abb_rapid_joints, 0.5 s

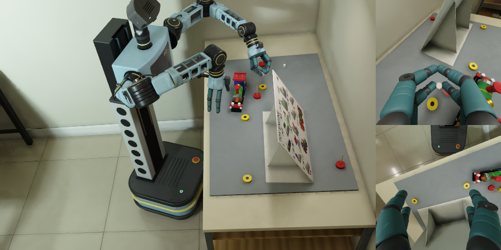R joints 136 35 -114 100 -53 89 147, 433 -130 1075, 0 0 -100, 0 100 0, 112, tips 19 -66 131, 19 66 131, -19 66 131, -19 -66 131. L joints 70 80 -75 114 -81 39 -109, 533 235 942, 54 -55 -64, -72 -70 0, 0, tips 19 5 131, 19 -8 131, -19 -11 131, -19 14 131. Torso joints 631. Base. Camera 890 -1253 2213, -34 60 -72, 92 36 -13
T_ROB_R: MoveAbsJ [136.1,35.0,-114.3,100.0,-53.3,89.3,146.6], vmax, fine, tool0;
T_ROB_R: g_MoveTo 111.7;
T_ROB_R: Set_thumb [18.6,-65.9,131.2];
T_ROB_R: Set_index [18.6,65.7,131.2];
T_ROB_R: Set_middle [-18.6,65.7,131.2];
T_ROB_R: Set_ring [-18.6,-65.7,131.2];
T_ROB_L: MoveAbsJ [70.4,79.5,-74.9,113.9,-81.0,39.0,-108.7], vmax, fine, tool0;
T_ROB_L: g_MoveTo 0.0;
T_ROB_L: Set_thumb [18.6,4.6,130.7];
T_ROB_L: Set_index [18.6,-8.3,130.6];
T_ROB_L: Set_middle [-18.6,-10.9,130.6];
T_ROB_L: Set_ring [-18.6,14.3,130.9];
Set_torso [630.8];
Set_base [0.0,0.0,0.0];

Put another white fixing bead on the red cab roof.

T_ROB_R: MoveAbsJ [136.0,35.0,-114.3,99.9,-53.4,89.3,146.6], vmax, fine, tool0;
T_ROB_L: MoveAbsJ [66.6,96.8,-74.1,129.5,-57.7,42.7,-137.8], vmax, fine, tool0;
T_ROB_L: g_MoveTo 0.6;
T_ROB_L: Set_thumb [18.6,2.0,129.3];
T_ROB_L: Set_index [18.6,-4.0,129.1];
T_ROB_L: Set_middle [-18.6,-5.5,128.7];
T_ROB_L: Set_ring [-18.6,9.6,129.3];
